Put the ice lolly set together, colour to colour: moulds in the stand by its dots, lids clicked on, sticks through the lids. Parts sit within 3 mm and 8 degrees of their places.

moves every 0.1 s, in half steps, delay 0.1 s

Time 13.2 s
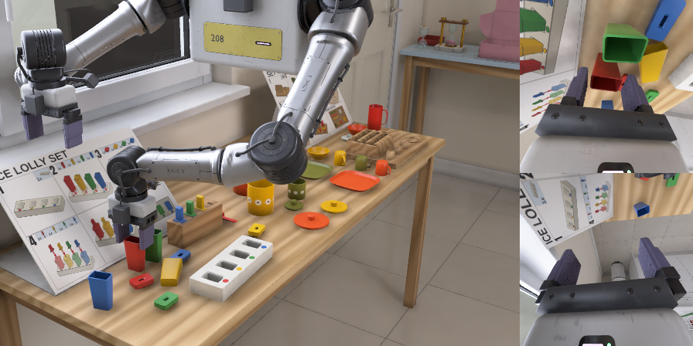C522 R400607545500600500588500452094e373592616 L433672558500600500589500454055e511611540

L500506500
hold
hold
hold
L500500500500500500476
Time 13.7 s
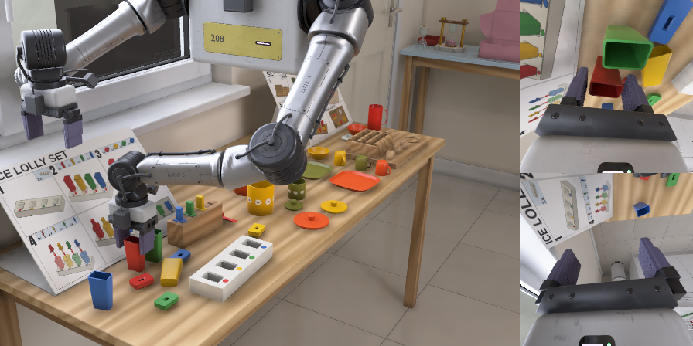C522 R400607545500600500588500452094e373592616 L433675558500600500589500454055e511611541

hold
hold
hold
hold
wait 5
L506480497
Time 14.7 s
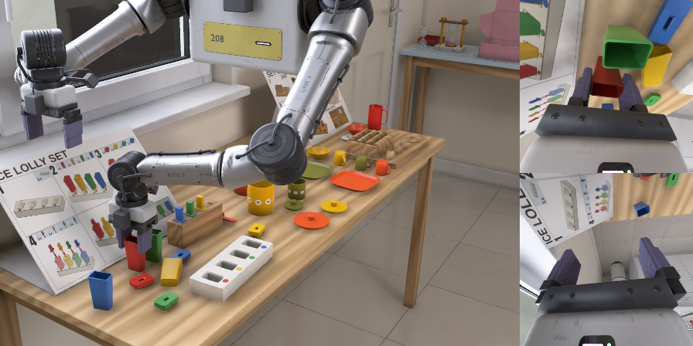C522 R400607545500600500588500452094e373592616 L433675558500600500589500454043e511611541

L515460491e517484472
L544450476500502500500e545480455
L576456460e576482448
L599466452500502500500e598486448
L605478451e605484453
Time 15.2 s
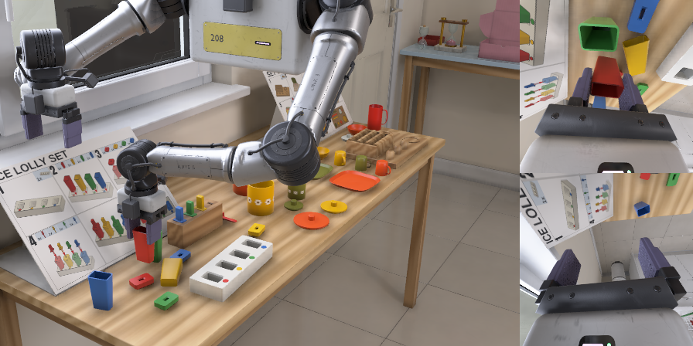C522 R399607545500600500588500452094e373592616 L442666554500600500588500453043e520608533

L607486450502504498500
L603490449
L595494452
L582498461500502500500
L560500473
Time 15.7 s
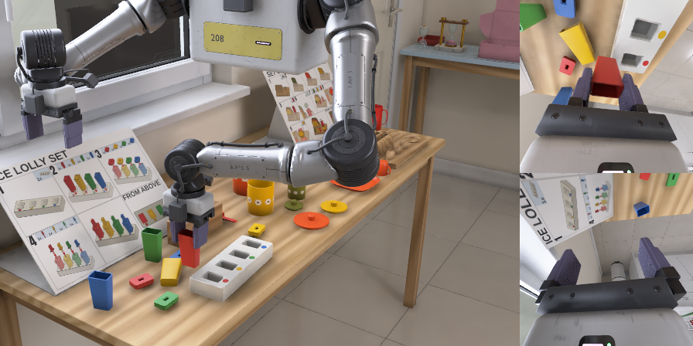C522 R400607545500600500588500452094e373592616 L466662542500600500588500452043e547603524

L539504481
L520508488
L509510494
hold
hold
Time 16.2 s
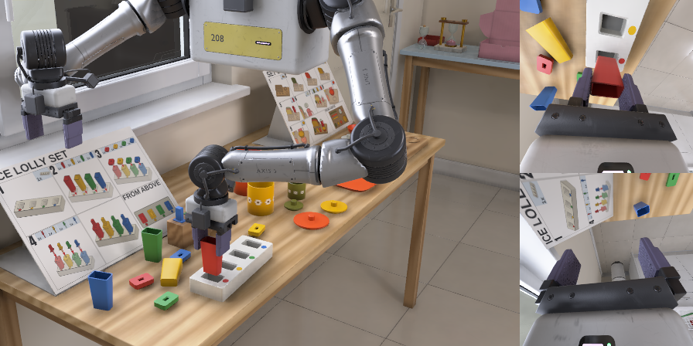C522 R400607545500600500588500452094e373592616 L478663536500600500587500451043e557602523

hold
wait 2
L498514502
L498528502e494506503
L500540502
L500540500
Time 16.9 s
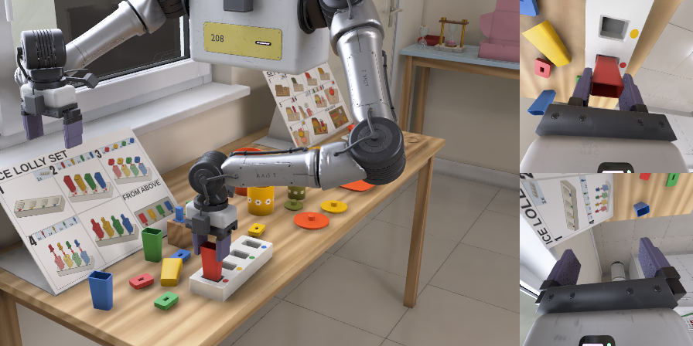C522 R400607545500600500588500452094e373592616 L478667536500600500587500451043e557603523

L502532500
L500520500
L500510500
hold
hold
L500500500500500500521
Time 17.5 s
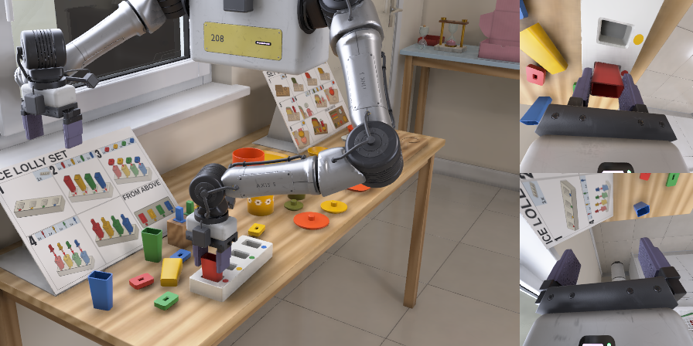C522 R400607545500600500588500452094e373592616 L478673536500600500587500451043e556605525

L500498498
hold
hold
hold
L498496500
L498482500
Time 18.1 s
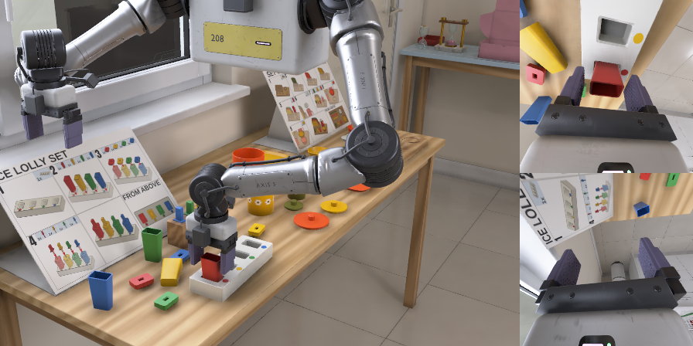C522 R400607545500600500588500452094e373592616 L478673536500600500587500451064e556605525

L496466499
L481456493
L457456487500496500500
L427468481500492500500
L408480474500488500500
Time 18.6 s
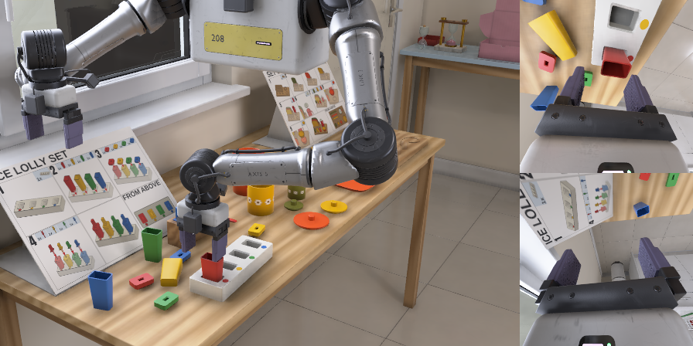C522 R400607545500600500588500452094e373592616 L474664535500600500588500452064e553602523

L400490473500488500500e405494503
L399492471500486500500e404490507
L399496471500486500500e403492513
L399500471498486500500e402492522
L402504473498486500500e399490528
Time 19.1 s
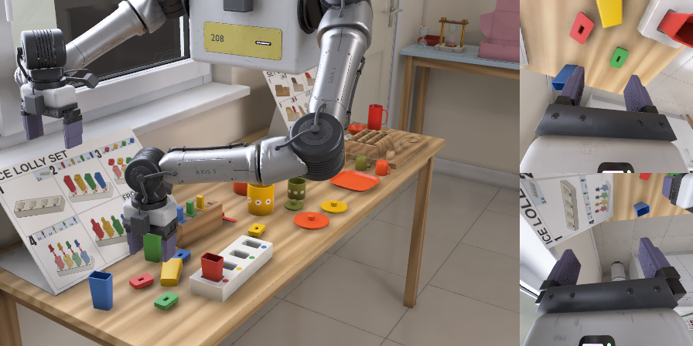C522 R400607545500600500588500452094e373592616 L449661528500600501593500462064e529601524

L404506473498486502500e400484532
L416510476500490502500
L436512481498494500500
L457516487
L476520492
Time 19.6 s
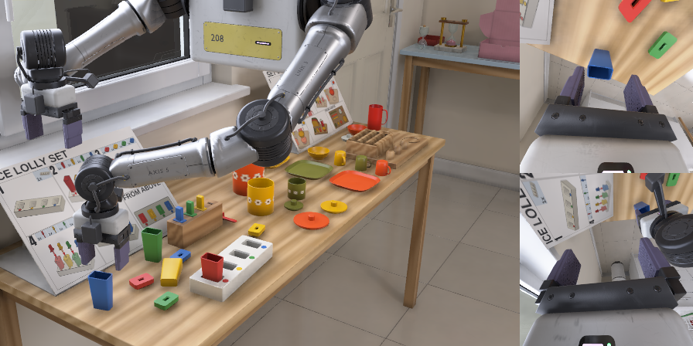C522 R399607545500600500588500452094e373592616 L426663522500600501596500472064e504597533

L491518496500500502500
L498512498
hold
L500502500
hold
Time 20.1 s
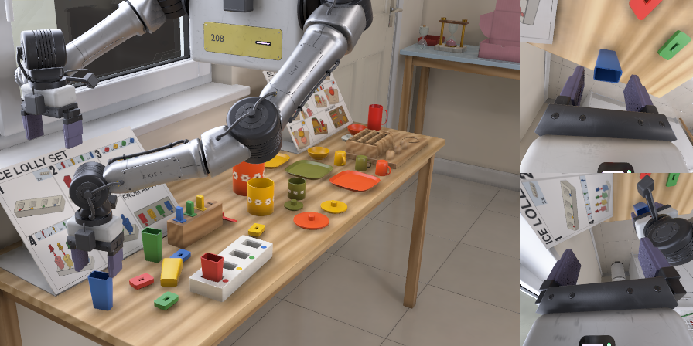C522 R400607545500600500588500452094e373592616 L423667521500600500596500472064e500597536

hold
hold
hold
L502510500500500498490
L504522501
L502532502
